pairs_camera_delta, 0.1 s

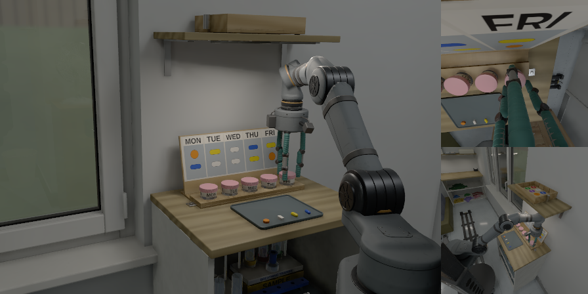R 206 79 1334, -2 97 25, 38 -22 90, 50. Base. Camera 1253, 2 -97 -25

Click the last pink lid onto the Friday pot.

position x=+0 y=+4 z=+1 rotation rx=-0.1 ry=+0.0 rz=-0.1 grip=-10 | base forward=+0 left=+0 turn_left=+0.0
